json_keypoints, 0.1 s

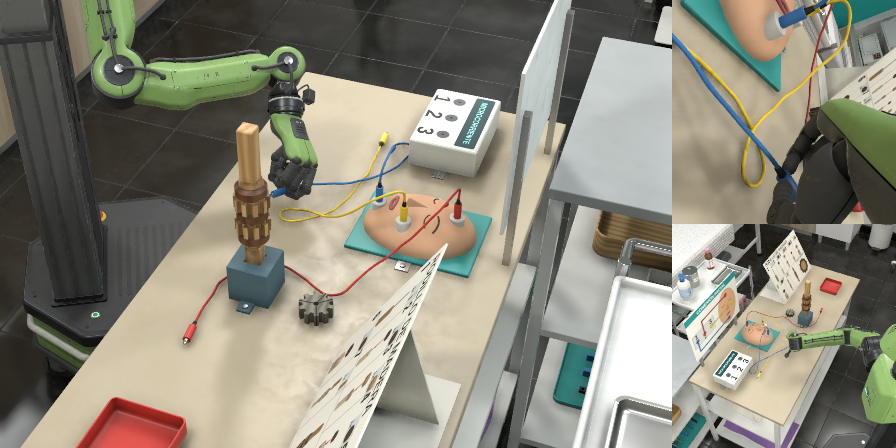R 332 -551 40, -46 -27 -84, 47 -88 3, 2, tips 18 35 106, 19 58 108, 7 44 66, -10 41 58. Base. Camera 184 -1967 1155, 13 76 -64, 99 -17 0
{"arm": {"points": [387.7, -517.9, 141.0, 327.3, -541.2, 39.4, 337.5, -560.2, 40.0], "thumb": [17.8, 34.5, 106.3], "index": [18.6, 58.1, 107.5], "middle": [6.8, 44.1, 65.6], "ring": [-9.8, 40.8, 58.1]}, "base": [0.0, 0.0, 0.000]}

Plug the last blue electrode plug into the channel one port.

{"arm": {"points": [394.4, -513.9, 154.7, 333.6, -538.3, 53.7, 343.1, -555.9, 54.2], "thumb": [18.3, 39.2, 104.1], "index": [19.3, 53.8, 105.4], "middle": [6.8, 44.6, 63.6], "ring": [-9.8, 41.6, 57.0]}, "base": [0.1, 0.0, 0.000]}
